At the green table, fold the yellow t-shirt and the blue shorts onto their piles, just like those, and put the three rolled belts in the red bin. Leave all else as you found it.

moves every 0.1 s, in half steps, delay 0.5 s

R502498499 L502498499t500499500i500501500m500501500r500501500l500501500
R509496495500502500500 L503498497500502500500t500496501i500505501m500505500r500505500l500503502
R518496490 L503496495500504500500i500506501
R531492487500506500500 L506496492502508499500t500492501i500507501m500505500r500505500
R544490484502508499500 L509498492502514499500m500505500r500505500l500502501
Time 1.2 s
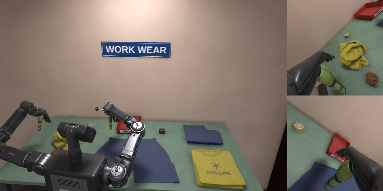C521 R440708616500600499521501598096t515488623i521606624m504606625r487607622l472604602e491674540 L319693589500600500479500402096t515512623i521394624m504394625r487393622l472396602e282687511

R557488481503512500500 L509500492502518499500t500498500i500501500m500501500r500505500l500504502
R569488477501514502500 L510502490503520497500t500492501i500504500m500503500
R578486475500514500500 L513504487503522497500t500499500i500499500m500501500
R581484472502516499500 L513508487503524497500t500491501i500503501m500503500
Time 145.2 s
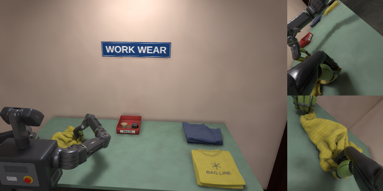C521 R370743615500600500401500517003t515534625i521554626m504549626r487548622l472550609e432699550 L329737558500600500402500481000t515463625i521447626m502451625r488453622l473451610e233701536

Rt504537483i498483492m501489494
hold
hold
Rm497489494
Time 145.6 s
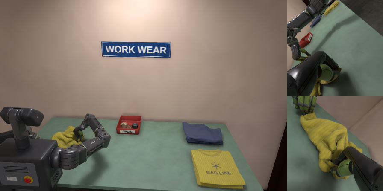C521 R370743615500600500401500517000t515534625i521549625m504549626r487547622l472549609e432699550 L329737558500600500402500481000t515463625i521447626m502451625r488453622l472451610e233701536

hold
hold
hold
hold
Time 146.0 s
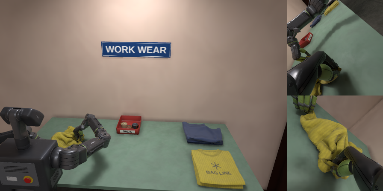C521 R370743615500600500401500517000t516535625i522550626m508549627r487547622l472549609e432699550 L329737558500600500402500481000t515463625i521447626m502451625r488453622l473451610e233701536

hold
R503490497
R505480496502500499500
R507468496
R510460497
R513458497501502502500e513476500
R516462494
R521464493500506500500
R524466491500508500500
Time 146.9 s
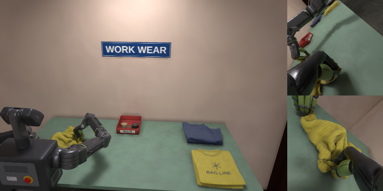C521 R371740614501600500401501517000t516535625i522550626m508549627r487547622l472549609e433698550 L329737558500600500402500481000t515463625i521447626m502451625r488453622l473451610e233701536

R528468490500508500500
R531470490500508500500
R535472489500508500500
R538474487500508500500
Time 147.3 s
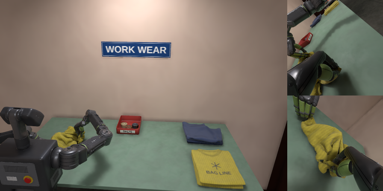C521 R374731614500600501402500519000t516535625i522550626m508549627r487547622l472549609e436694549 L329737558500600500402500481000t515463625i521447626m502451625r488453622l473451610e233701536

R543478486500508500500
R545480486500508500500
R547482485498508501500
R546486483498508501500
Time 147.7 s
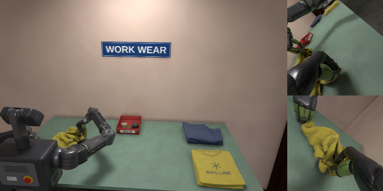C521 R380725612500600501403500525000t516535625i522550626m508549627r487547622l472549609e442691546 L329737558500600500402500481000t515463625i521447626m502451625r488453622l473451610e233701536

R538490487
R528494490499502498500
R513496494499502498500
hold
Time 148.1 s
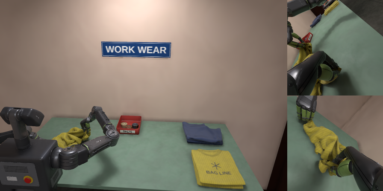C521 R390721609500600501405500531000t515535625i522550626m508549627r487547622l472549609e449690541 L329737558500600500402500481000t515463625i521447626m502451625r488453622l473451610e233701536

hold
hold
hold
R499498498
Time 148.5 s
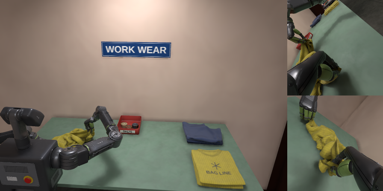C521 R396720607500600500406500533000t515535625i522550626m508549627r487547622l472549609e453690538 L329737558500600500402500481000t515463625i521447626m502451625r488453622l473451610e233701536

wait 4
R506498498503500500500 L497498500
R512498498 L494496499
R522498498500502500500 L494494499
R527496498e511492491 L492494499
R536496499500502500500 L490492500
R541496500 L487490500500498500500
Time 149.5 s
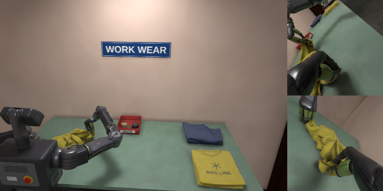C521 R396720607500600500406500533000t515535625i522550626m508549627r487547622l472549609e453690538 L329737558500600500402500482000t515463625i521447626m502451625r488453622l473451610e233701536

R544498497500502500500 L487490500e491486492
R546498499 L487492500
R546498499500502500500 L487492503
R546500499500502500500 L487492503501498502500
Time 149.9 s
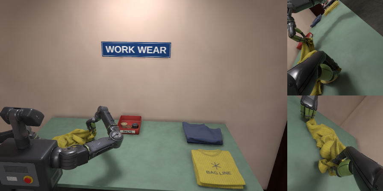C521 R400720608500600500406500534000t515535625i522550626m508549627r487547622l472549609e454690537 L328736558500600500402500482000t515463625i521447626m502451625r488453622l473451610e232700535

R544498500500502500500 L486490501
R543496498500502500500 L486490501
R544496497 L486492501
R546498499502502499500 L487492500500498500500
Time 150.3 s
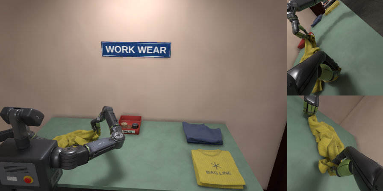C521 R410720608500600501406500535000t515535625i522550626m508549627r487547622l472549609e458689533 L325735559500600500402500481000t515463625i521447626m502451625r488453622l473451610e230698533

R546498499502504499500 L487490500
R546498499 L486490501
R544498500500502500500 L486492501
R544496500 L486492501500498500500
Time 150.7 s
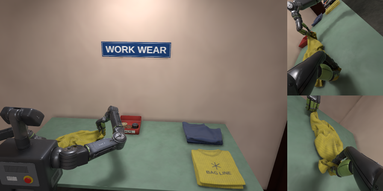C521 R420720608500600500407499537000t515535625i522550626m508549627r487547622l472549609e460689531 L322733559499600500402499480000t515463625i521447626m502451625r488453622l473451610e228696531

R544496500499502498500 L486490501
R546496499 L486490501
R544498497500502500500 L486492501
R543498498502504499500 L486492501500498500500
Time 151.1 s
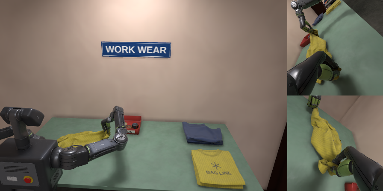C521 R430720608500600501408499538000t515535625i522550626m508549627r487548622l472549609e462689530 L319731560499600500402499479000t515463625i521447626m502451625r488453622l473451610e226695529

R543498498e503488500 L487490500
R543496498500502500500 L487490500
R538496499500502500500 L487492500
R530498499 L490494500
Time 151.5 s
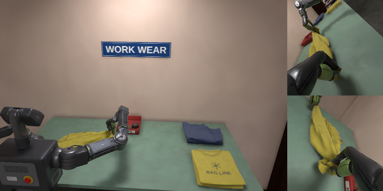C521 R439720608500600500408500539000t515535625i522550626m508549627r487548622l472549609e462688529 L316730561499600500402499478000t515463625i521447626m502451626r488452622l473451610e224694527

R522498498 L492496499500498500500
R516498500 L494496499
R507496499 L496496498
hold
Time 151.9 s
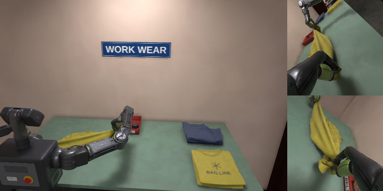C521 R449720608500600501409499541000t515535625i522550626m508549627r487548622l472549609e462686529 L313728561499600500403499477000t515463625i521447626m502451626r487452622l472451610e223693525

hold
hold
R500498497500502500500
hold
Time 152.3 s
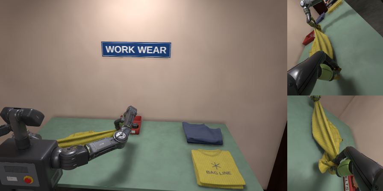C521 R453720608500600501409500541000t515535625i522550626m508549627r487549622l472549609e461685530 L312728562500600500403500477000t515463625i521447626m502451626r487451622l473451610e223692524

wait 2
R499508498 L499502498
R496520498 L499506498
R492530496 L499510498
R492534496 L499512498502500499500
R492536496 L499512498
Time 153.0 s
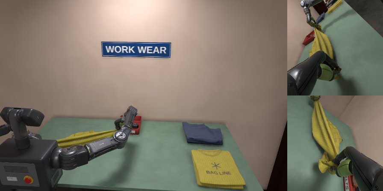C521 R453720608500600501409500542000t515535625i522550626m508549627r487549622l472549609e462685530 L312728562499600500403499477000t515463625i521447626m502451626r487451622l473451610e223692524

R492536496 L500512497
R491532495 L500510497500498500500
R493526495500502500500 L500508497
R496514495 L499504498
